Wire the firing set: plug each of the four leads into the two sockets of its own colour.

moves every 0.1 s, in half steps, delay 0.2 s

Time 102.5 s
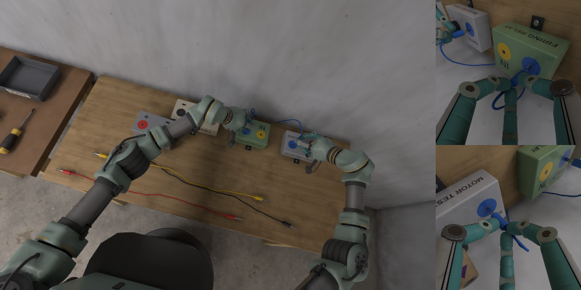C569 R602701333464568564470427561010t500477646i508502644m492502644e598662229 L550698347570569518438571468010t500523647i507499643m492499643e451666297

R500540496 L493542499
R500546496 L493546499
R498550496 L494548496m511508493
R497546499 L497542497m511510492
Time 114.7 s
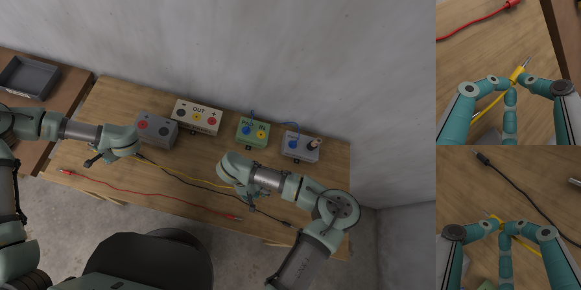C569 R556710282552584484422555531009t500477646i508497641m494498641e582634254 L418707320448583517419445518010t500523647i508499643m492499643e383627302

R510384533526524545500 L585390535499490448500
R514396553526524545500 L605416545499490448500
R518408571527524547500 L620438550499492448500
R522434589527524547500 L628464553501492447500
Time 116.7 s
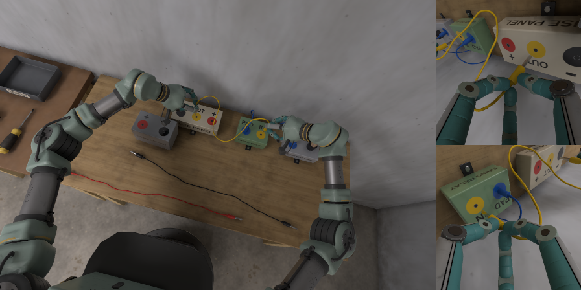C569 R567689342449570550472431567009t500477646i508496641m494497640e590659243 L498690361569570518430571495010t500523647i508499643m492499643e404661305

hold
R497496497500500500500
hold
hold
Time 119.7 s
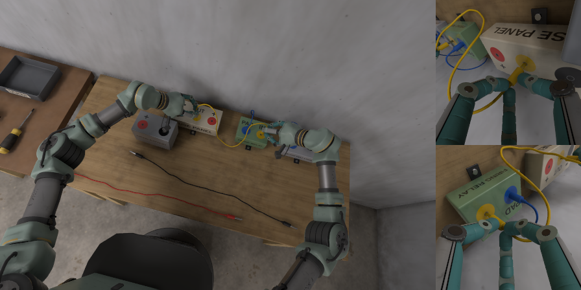C569 R568698342450569552475431568008t500477646i508498641m495499640e589664242 L498700361572566519433574497011t500523647i508496643m492497643e403669303

R498554496i485494490m512492491 L497550497
R498546496m511492492 L498546496
R497532497 L501528497
R494504496 L504508498
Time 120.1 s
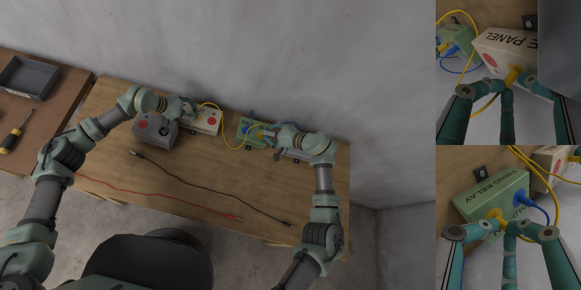C569 R568704342450569552475430567010t500477646i510500643m496505641e588667242 L497706361573566520434575497015t500523647i508491644m492493644e403672302

R493490499495500498500 L505492498
R493486499 L505488498
hold
Ri484498491m512495493
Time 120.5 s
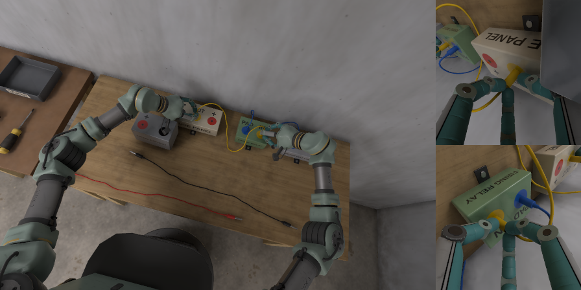C569 R568704343450570551475431568009t500477646i509498642m495503641e588667242 L498705361572566519433574497012t500523647i508494644m493496643e403672302

Ri485499491 L498496496
Rm513496492
hold
Ri487500492 Li504497499m494496501
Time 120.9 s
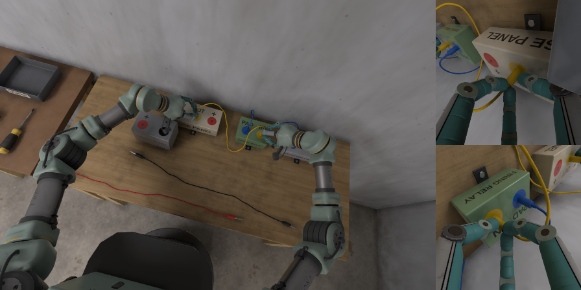C569 R568703342450570551474432569009t500477646i508496641m494501642e588666242 L498704361572567519432574497011t500523647i508496644m493498643e403671302

Ri490499494m512494492 Li510494499m489493500
Li510494499m490494499
Li511494500m488493501
Ri497503500 Li502499502m498498503
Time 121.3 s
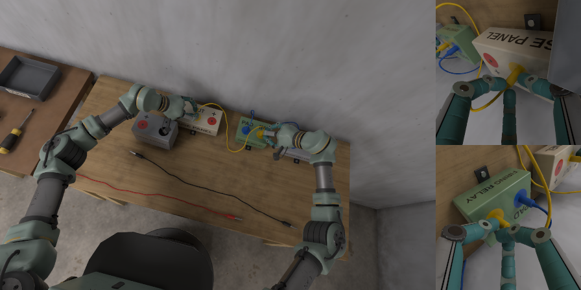C569 R568704342450570551474432569009t500477646i497491633m495502642e589666242 L498705361572567519432574497018t500523647i513493643m487495642e403671302

Li497501503m502500504
Li494503503m506502503
hold
Li497502501
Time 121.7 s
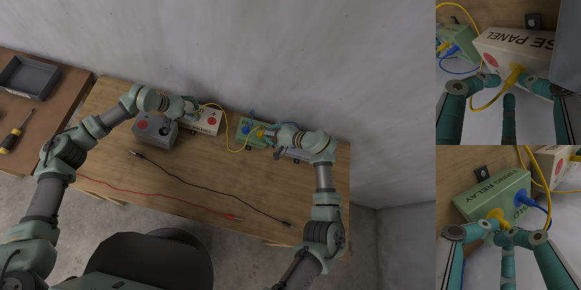C569 R568704343450570551474432569010t500477646i493491631m496502641e589666242 L498705361572567519432574497027t500523647i518490644m482491645e403671302

hold
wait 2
Ri513512512m486508503
Ri518515514m487507502
Ri518514514m486508503
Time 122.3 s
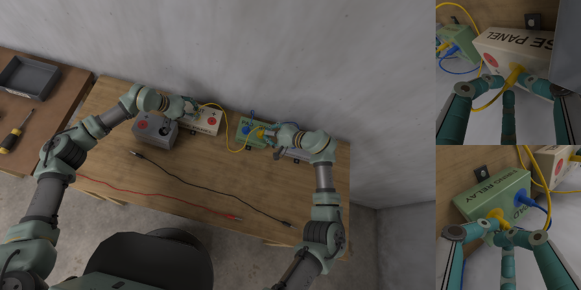C569 R568704343450570551474432569010t500477646i492491630m496502641e589666242 L498705361572567519432574497020t500523647i513493646m486493646e403671302

Ri514510509m495502503
Ri521514510m501500502
R492498501i521515510m503498501
Ri521515509
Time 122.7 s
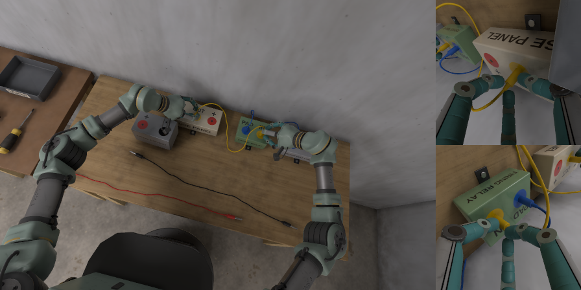C569 R568703342450570551474432569014t500477646i503501640m484509644e589666241 L498704361572567519432574497020t500523647i513493646m486493646e403671302

Ri522515509m502499500
Ri522515508
Ri522514508
Ri521513507
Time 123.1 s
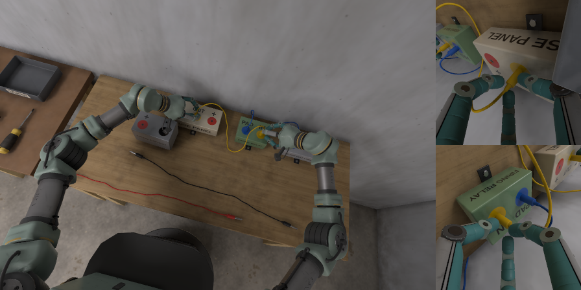C569 R569703342451570551475432569016t500477646i507505642m486508646e589666241 L499704361572567519432573497020t500523647i513493646m486493646e404671302

Ri521512507
Ri520511507
hold
Ri518510507
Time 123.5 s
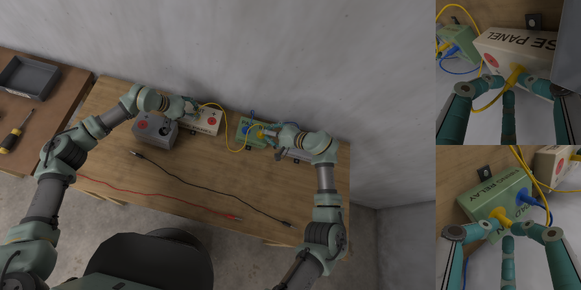C569 R570703342451570551475432569018t500477646i510506643m486507646e589666241 L498704361572567519432573497020t500523647i513493646m486493646e403671302

Ri517509507
Ri516509507
Ri515509507
hold
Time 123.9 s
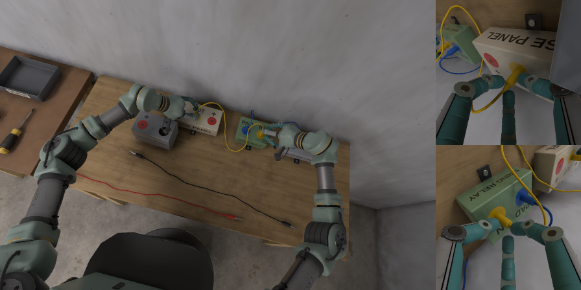C569 R569703342451570551475432569018t500477646i511506643m486507646e589666241 L498704361572567519432573497020t500523647i513493646m486493646e403671302

R486492498i514509507 L493492494
R495480489 L484480488e484488503
R501466478498496496500 L475468478502502504500
R515456465493494490500i505503503 L468460472503504512500
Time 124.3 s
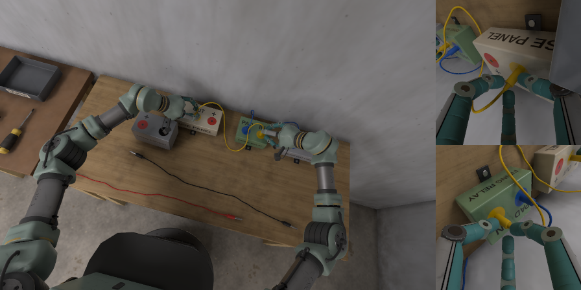C569 R569703342451570551475432569017t500477646i509505643m486507646e589666241 L498704361572567519432573497020t500523647i513493646m486493646e403671302

R518454451487490481500i494496498 L466456463503508523500
R521452434481484471500i491495497m500500501 L461450456503510536500
R518456416475480463500i492495497 L454448446503514547500
R514460398469476455500 L446446436505516555500
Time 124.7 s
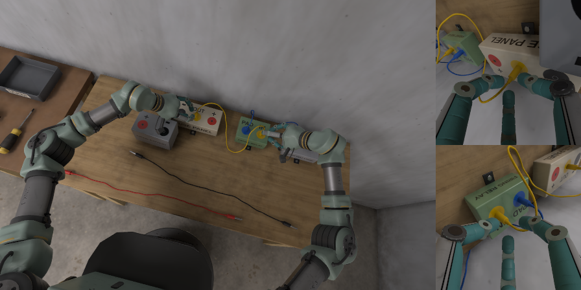C569 R571696336453576545467437571025t500477646i520512649m486507646e592662239 L492698356567572518426568500020t500523647i513493646m486493646e397665303

R507470388466476452500 L440450428504518559500
R502480381465474450500 L437456421505518561500
R498492381466474452500 L437466416506518563500
R493502381466472452500 L439478411506518563500
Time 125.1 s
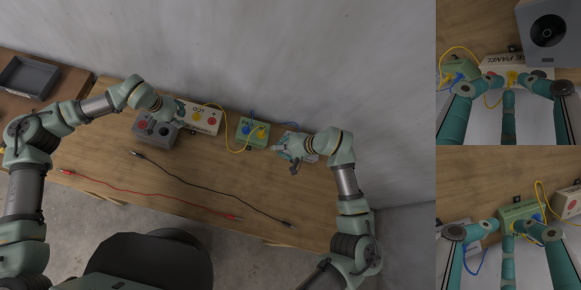C569 R574691320469591528446459573021t500477646i514508647m486508647e598649234 L484691347545588515411544508020t500523647i513493646m486493646e395649306

R491512380465474450500 L441492410504518564500
R489520380465474450500 L443508409504518564500
R486530384465474450500 L447528414504518564500
R484538389466474452500 L452548421505518561500
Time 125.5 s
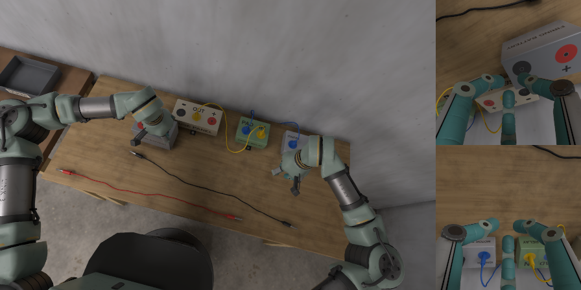C569 R575692296499600503426497567020t500477646i514508647m486508647e601640229 L471687330506598516402503520020t500523647i513493646m486493646e397632306

R483544396466474454500 L458564435504516559500
R485548406468478457500 L467572455505516555500
R485548421472480462500 L477572473504514549500
R488548438477484467500e472494550 L485566487503512540500
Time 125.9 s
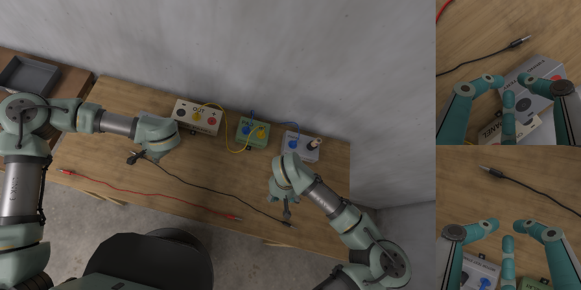C569 R574699276529595485421532552020t500477646i514508647m486508647e601636229 L462695317472594520410467530020t500523647i513493646m486493646e408624307

R490542452482486473500e473496547 L494556496503508531500
R491534465485488480500e473500543 L496544500502506525500
R491524475490492487500e481508530 L499528503503506516500
Re488506518 L498514501
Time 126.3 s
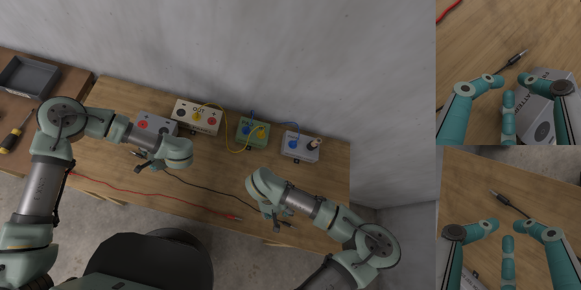C569 R573706266547585477424552539020t500477646i514508647m486508647e597635236 L459706315453585524422447534020t500523647i513493646m486493646e423627307

L497504499
L497498497500500500500
hold
R497498499
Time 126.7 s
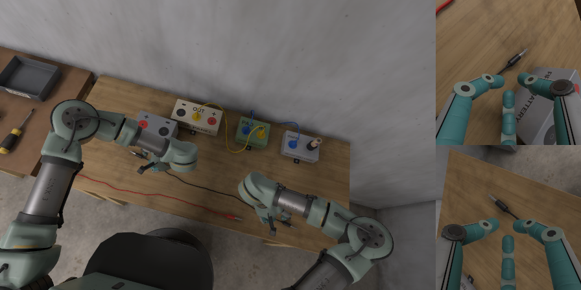C569 R572710263553581476426558534020t500477646i514508647m486508647e594635240 L459710316447581526427441536020t500523647i513493646m486493646e428629307

hold
hold
R497498499
hold
L497498499
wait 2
R508510494498500495500 L488512503502500504500
R519524489496500491500 L476526506503500507500
R530538484494500487500 L465540511506502513500
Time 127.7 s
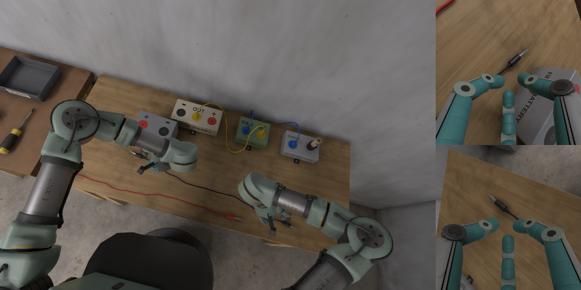C569 R572710263553581475426558534020t500477646i514508647m486508647e594635240 L459710315447581526428441536020t500523647i513493646m486493646e428629307

R532544484494498487500 L463546514507502512500
R530544484494498487500 L464546513507502512500
R524540485495498489500 L470542511507502510500
R519530487497500493500 L477532508
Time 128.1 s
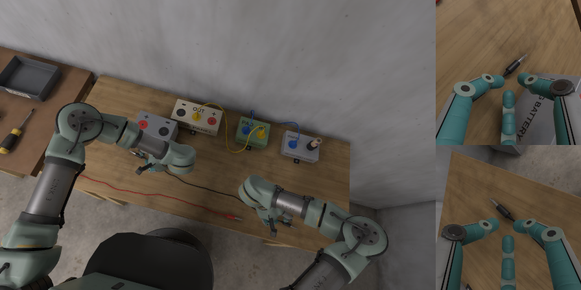C569 R577716261558577473430564532020t500477646i514508647m486508647e594638240 L454716317443577529432436535020t500523647i513493646m486493646e429633307

R513524490 L483526505502500504500
hold
hold
R499500498m500502501 Li502497502m499497502
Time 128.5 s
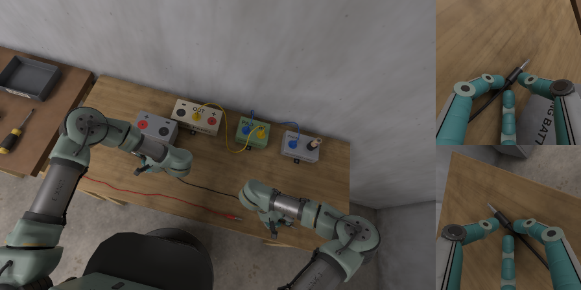C569 R581722259562573472433568530020t500477646i514508647m486508647e594642241 L450723319439573531435432533020t500523647i513493646m486493646e429638307

Ri501503501m500504501 Li503495503m499495503
Ri501505501m500505501 Li504493503m499493503
Ri501506502m500507502 Li492501499m510501499
Ri502508502m500508502 Li480509487m520509487
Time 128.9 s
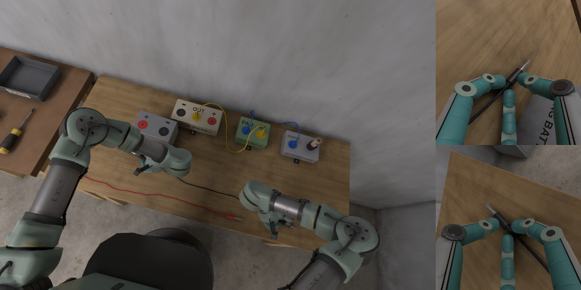C569 R582723259562573472433568530018t500477646i513506646m487506646e594643241 L450723320439573531435431533018t500523647i512494646m488494646e429638307

R499500498i502509502m499509502 Li481509487m519509487
Li485506489m514506489
L497498499i486501493m513501493
hold
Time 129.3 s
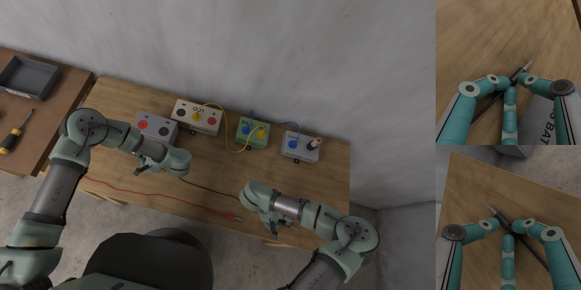C569 R582723259562573472433568530019t500477646i513507646m487507646e594643241 L450723320439573531435431533010t500523647i509500643m493500643e429639307

hold
R499502498500500500500
hold
hold
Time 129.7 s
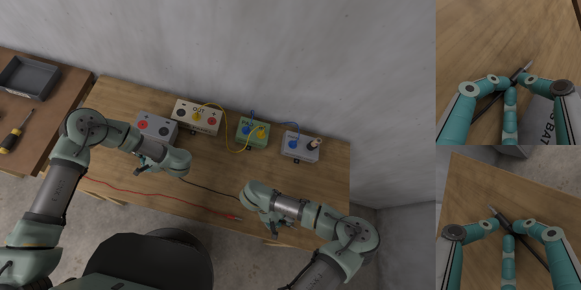C569 R582723259562573472433568530019t500477646i513508646m487508646e594643241 L449723320439573531435432533010t500523647i508499643m492499643e429639307

Ri482490489m517490489
Ri481489487m518489487
Rm516489488
Ri487496492m513496492
Ri487500494m512500494
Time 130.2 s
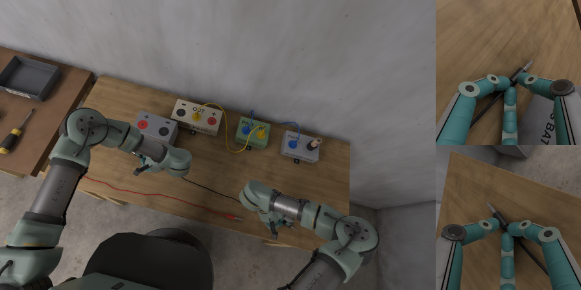C569 R582723259562573472433568530010t500477646i508503643m492503643e594643241 L449724320439573531435432533010t500523647i508499643m492499643e429639307

hold
hold
hold
hold
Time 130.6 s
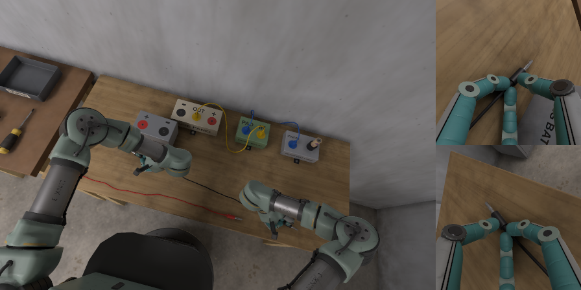C569 R582723259562573472433568530009t500477646i508501642m493501642e594643240 L449723320439573531435432533010t500523647i508499644m492499644e429639307

R490482507503500501500 L499486498501500497500
R482464514504500505500 L500474500499498494500
R469442529510502513500 L499464503498494486500
R457432541513502520500 L497460503496490476500
R443424560518504527500 L497454503496486467500
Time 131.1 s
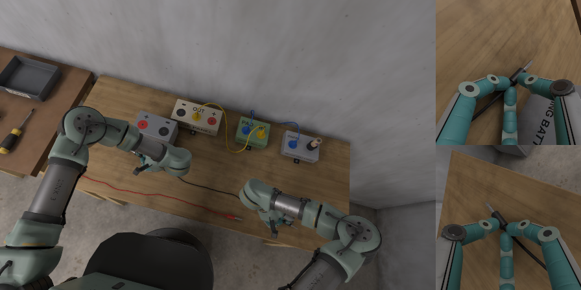C569 R580720260561575473432566531009t500477646i508501642m493501642e594642241 L450721320440574530433433533010t500523647i508499644m492499644e428637307

R428420575522504530500 L499446503497484458500
R417422589523506533500 L501440506495482454500
R407428596525506537500 L501436506494482452500
R403438602528506538500 L501436508493480450500
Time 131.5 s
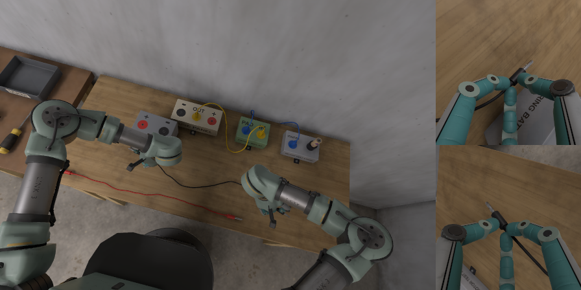C569 R570708272547586481423551540009t500477646i508501642m493501642e594636240 L450713320455586524419449528010t500523647i508499644m492499644e416633308

R402444604528506538500 L501436508495480450500
R401452607528504538500 L504438509495480450500
R399458608528504538500 L505438511495480450500
R399464608528504538500 L507440512493480450500
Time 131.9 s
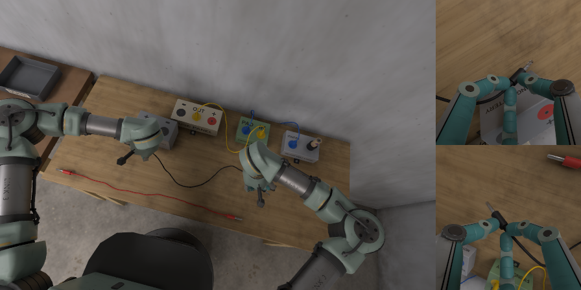C569 R552697290525597494416525549009t500477646i508501642m493501642e590635246 L452703322480596517404477518010t500523647i508499643m492499644e397631306

R399470608528506538500 L509440516493480450500
R397474609528506538500 L512442517493480450500
R397478609528506538500 L514444518495480450500
R398480611528506538500 L517446519495480450500
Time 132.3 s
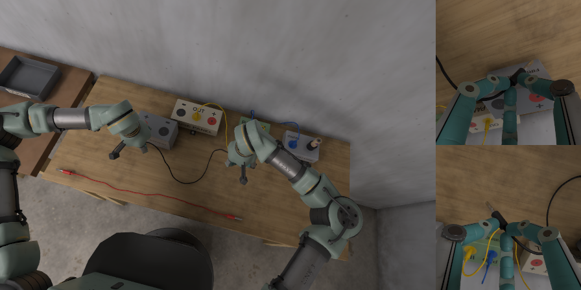C569 R534691310502600509415497553009t500477646i508501642m493501642e583639254 L454692324508599513401508507010t500523647i508499643m492499644e382634302

R398484611528506538500 L520450522495482450500e458532479
R398490611528506538500 L525454526496482451500
R402494609530504537500 L526462528494482452500
R406498605529506535500 L528472529496482456500
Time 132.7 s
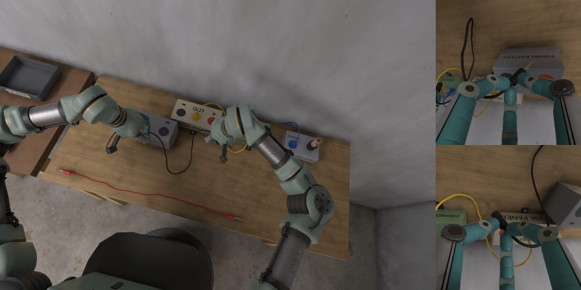C569 R517688328482596523420472554009t500477646i508501642m493501642e572647263 L457684328533593513406534496010t500523647i508499643m492499644e372640298

R414500597525506533500 L527480527495484459500
R422504587522504530500 L527490525497486464500
R433504576520504526500 L523498523497488469500
R443508564519504522500 L519506518498490475500
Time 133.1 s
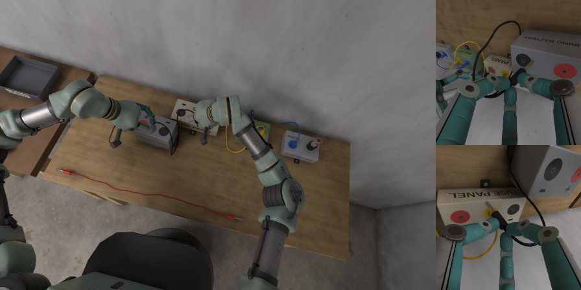C569 R499687348463585538431448550009t500477646i508501642m493501642e559656269 L463679334556581515420558485010t500523647i508499643m492499644e368647295

R454510553516504517500 L515508513498492481500
R468512541512502512500 L510510509499496487500
R478510529509502509500 L507510506500496491500
R489506516 L505508502500498496500
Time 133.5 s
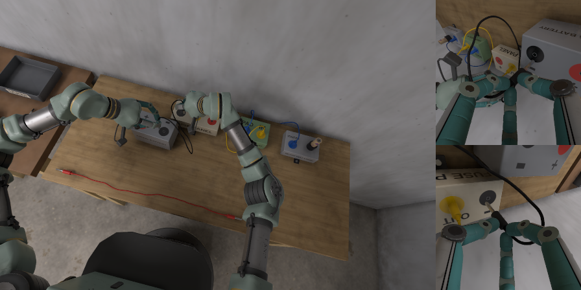C569 R486689362452573548441432545009t500477646i508501642m493501642e548663273 L466679338568571518433571478010t500523647i508499643m492499643e366654294

hold
hold
hold
hold
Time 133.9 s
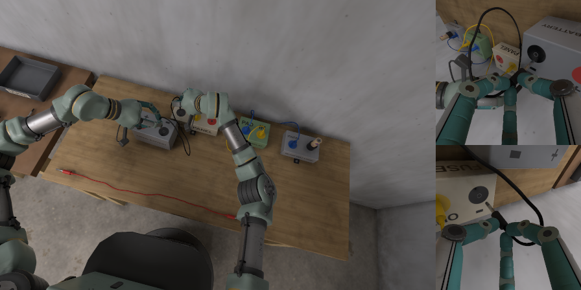C569 R484691366450571550444430544009t500477646i508501642m493501642e543665274 L467681339570569519435573477010t500523647i508499643m492499643e366656293

hold
L503498497
R504496494 L505496498
hold
L505496496
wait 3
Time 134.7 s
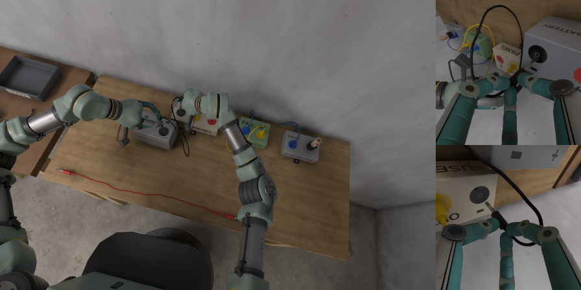C569 R484690365450571550444430543009t500477646i508501642m493501642e544665273 L468681339570569519435573477010t500523647i508499643m492499644e367656294

R501510497499498498500 L501510497505502496500
R501522497498498496500 L503522497507504490500
R501526497 L503528497
R500520496 L503520497
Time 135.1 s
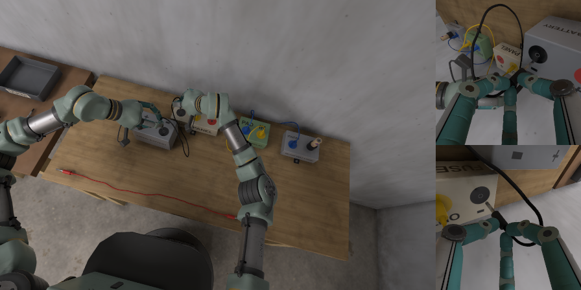C569 R484691365450571550444430543009t500477646i508501642m493501642e544665273 L468681339571568519435573478010t500523647i508499643m492499644e367656293

R502516495 L503516497502502499500
R502516495 L503516497
R503510497 L503512497
R501504497
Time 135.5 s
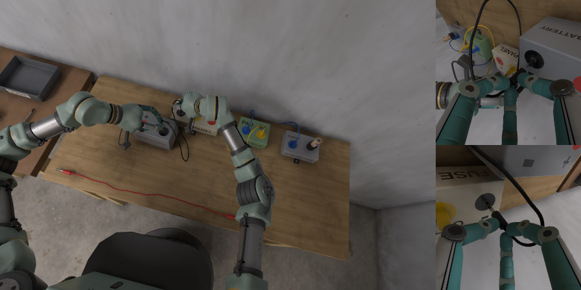C569 R484696365451572549442431543009t500477646i508501642m493501642e543667273 L468686339574565519438576481010t500523647i508499643m492499644e365660292

hold
hold
hold
R502506495 L500506496
R504514494 L498516496
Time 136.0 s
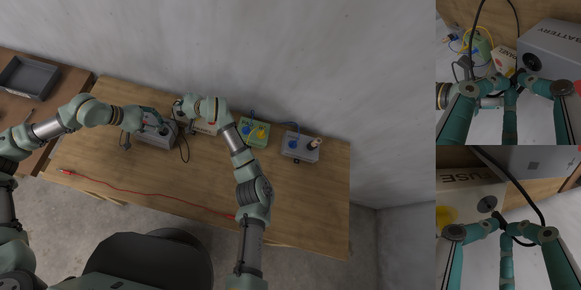C569 R484697365451572549442431543009t500477646i508501642m493501642e543668273 L468688339574565519438576481010t500523647i508499643m492499644e365662291

R506526493 L498526495
R506530493 L496530495
R506538493 L497538497
R504540494 L497540499
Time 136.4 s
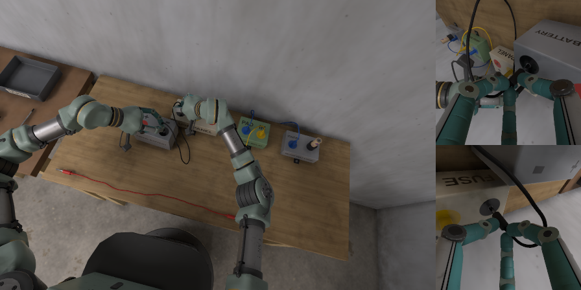C569 R485699365451572550442431543009t500477646i507502642m492502642e543669272 L468689339574565519438576482010t500523647i508498644m492498644e365663291

R504546494m513496493 L497546497
R503550497i488494492m514495492 L498550496
R502540499 L501548497
R502526499i488494493m513496493 L504526500
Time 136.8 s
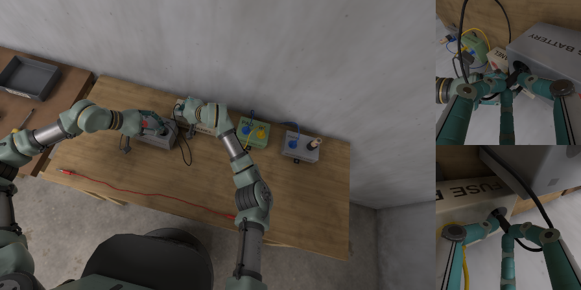C569 R485704364451571550443430543011t500477646i506506643m491504643e543672271 L467694338575564520439577483015t500523647i508492645m492492645e364665290

R500510500 L506506499
R497494503 L509490500
R495492504 L509488500
hold
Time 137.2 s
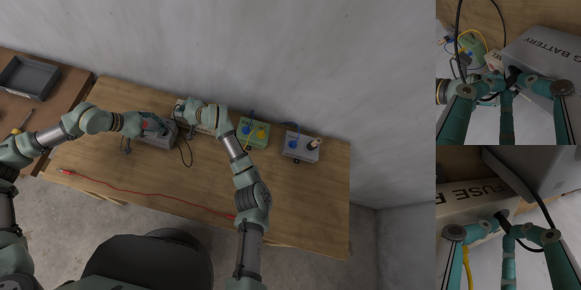C569 R485705364450571550443430543012t500477646i507507643m491505643e543673271 L467696338574564520439577482014t500523647i508493645m492492645e364667289

R498496496i487498493m511500494
Ri487499494m511501495
hold
hold
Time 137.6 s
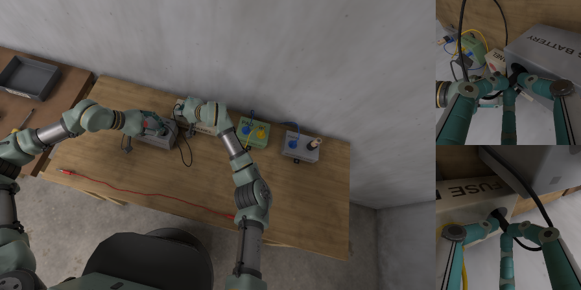C569 R485704365451572549443431544009t500477646i507503642m492502642e542672271 L467695339574565519438576482011t500523647i509497644m492497644e365666290

hold
R501498497 Li510494499m490494499
hold
Li510494499m490494499
Li507496501m493496501
L501496497i500499503m500499503
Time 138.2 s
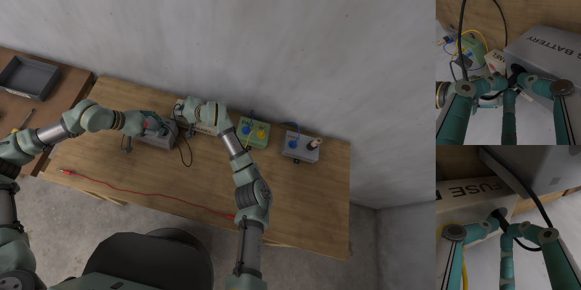C569 R485704365451572549442431544009t500477646i506503642m492502642e542672271 L467695339574565519438576481017t500523647i512495642m488494643e365665290

Li497501503m503501503
Li495501503m505502503
hold
hold
